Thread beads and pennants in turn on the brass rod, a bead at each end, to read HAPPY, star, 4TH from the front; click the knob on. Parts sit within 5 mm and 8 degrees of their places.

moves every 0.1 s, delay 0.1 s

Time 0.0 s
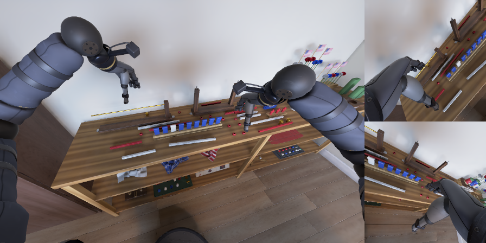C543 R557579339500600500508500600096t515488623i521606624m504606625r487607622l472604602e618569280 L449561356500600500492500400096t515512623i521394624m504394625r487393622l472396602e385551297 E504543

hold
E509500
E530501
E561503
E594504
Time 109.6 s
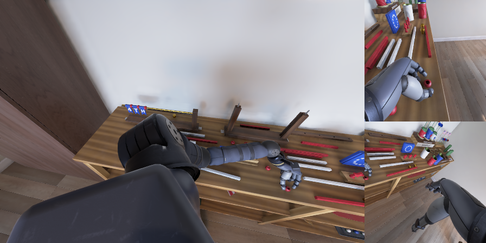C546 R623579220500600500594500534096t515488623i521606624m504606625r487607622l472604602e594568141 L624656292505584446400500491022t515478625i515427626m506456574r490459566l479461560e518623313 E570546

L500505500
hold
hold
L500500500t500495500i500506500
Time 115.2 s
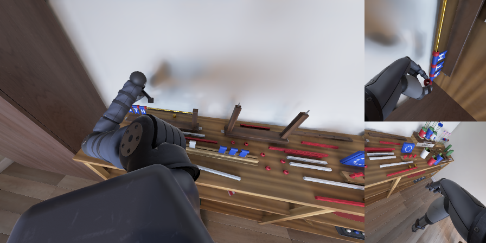C546 R623578220500600500594500534096t515488623i521606624m504606625r487607622l472604602e594568141 L419612401424565500469465412009t515470624i516439625m507455562r490457556l478458551e421598312 E570546

L445520525507495509500e506510498
L450524522507496508500
L458524519506497507500
L466523515505498506500
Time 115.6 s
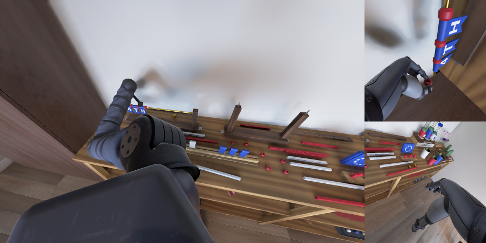C546 R623578220500600500594500534096t515488623i521606624m504606625r487607622l472604602e595568141 L397620411418557500479471407009t515470624i516439625m507455562r490457556l478458551e423600313 E570546

L476521510504498505500
L484519506503499503500
L492512503
Lt503482494i502516494
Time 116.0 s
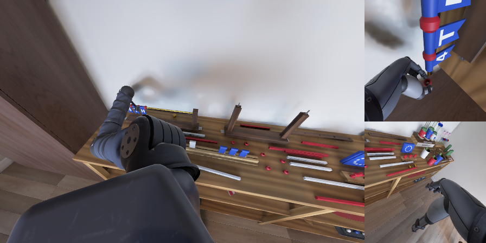C546 R623578220500600500594500534096t515488623i521606624m504606625r487607622l472604602e595568141 L390627415415553501482474405009t515470624i516439625m507455562r490457556l478458551e424602314 E570546

hold
hold
L508500499
L516500498
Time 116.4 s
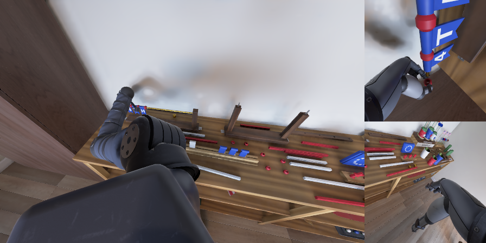C546 R624578220500600500594500534096t515488623i521606624m504606625r487607622l472604602e595568141 L391627415415553502482474405008t517470624i515438625m507455562r490457556l478458551e424602313 E570546

L517500497
L513500497
L510500498
L510500498
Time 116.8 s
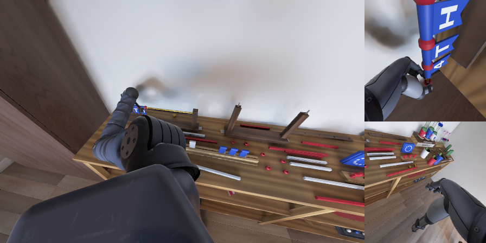C546 R623578220500600500594500534096t515488623i521606624m504606625r487607622l472604602e594568141 L397628414415552502482474405008t517470624i515438625m507455562r490457556l478458551e425604313 E570546

L515500498500499500500t500483494i503518494
L519500497
L519500497
L514500497
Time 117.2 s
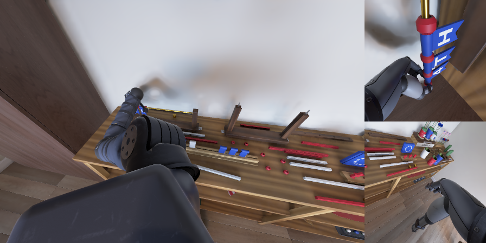C546 R623578220500600500594500534096t515488623i521606624m504606625r487607622l472604602e595568141 L404628413415552501483474405008t517470624i515438626m507455562r490457556l478458551e427606313 E570546

L507500498
hold
hold
hold
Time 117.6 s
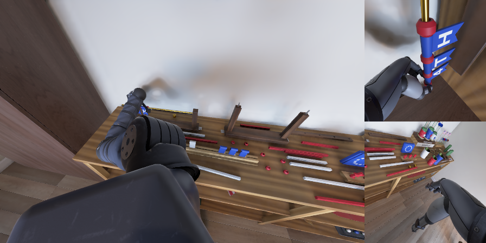C546 R623578220500600500594500534096t515488623i521606624m504606625r487607622l472604602e595568141 L407628412415552501483474405008t517469624i515438626m507455562r490457556l478458551e428607313 E570546

L500499500t500487497i502514496
Lt500496499i501505499
L500498500t500501500i500499500
L501497500500501500500t500502500i500498500
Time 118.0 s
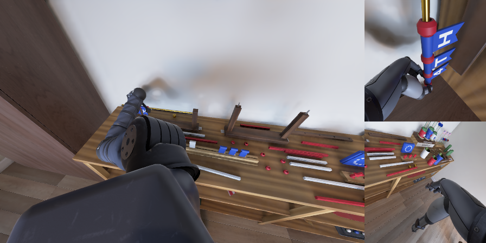C546 R623578220500600500594500534096t515488623i521606624m504606625r487607622l472604602e595568141 L407627412415553501483474405009t516470624i515437626m507455562r490457556l478458551e428606313 E570546

L504493500499503500500t500503500i499497500
L509488499498506500500t500504500i500496500
L514484497497511500500t500506500i500493499m500501505r500502504l500501503
L519484495496514499500t499504500i500495499m500501504
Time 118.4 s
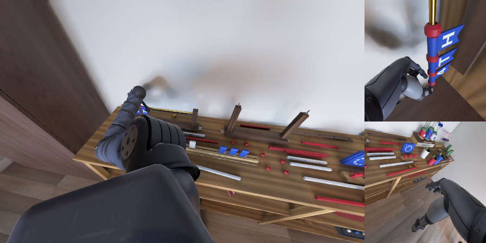C546 R623578220500600500594500534096t515488623i521606624m504606625r487607622l472604602e595568141 L410624412415553506476472407015t516474624i515433626m507455562r490457556l478458551e427605312 E570546

L524484492495518499500m500502508r500502507l501502506
L529484489494522499500i500499500m499501507r500500504l501501503
L532487485492525498500m499500506r500500503e491495486
L535491482491528498500m500500502r500500502l500500502e496501485
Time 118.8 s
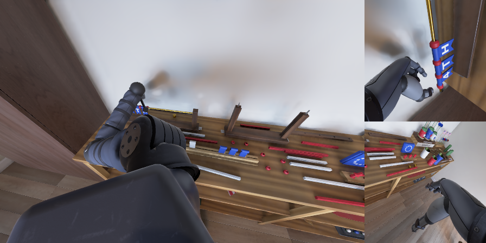C546 R623578220500600500594500534096t515488623i521606624m504606625r487607622l472604602e595568141 L423616408423556530445464425019t516477624i515429625m506457572r490459562l479460556e421602306 E570546

L537494479492529498500m500500502r500500502e496501485
L537497477492529498500m500500502r500500502e500505487
L536498476491529498500r500500502l500500502e499503489
L536500475491529498500m500499501e497498492
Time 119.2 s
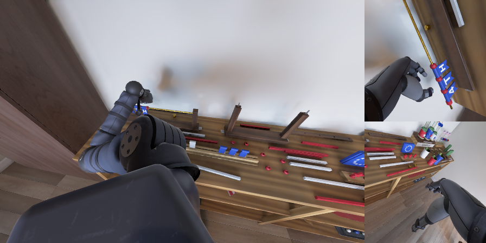C546 R623578220500600500594500534096t515488623i521606624m504606625r487607622l472604602e595568141 L441615399443563553418458461020t516477624i515429625m506457574r490459565l478461558e420603300 E570546

L536501474491529498500r500501501e502504495
L537501473491529498500r500501501l501500501e504505498
L537502473491529498500e500499501
L537503473491529498500
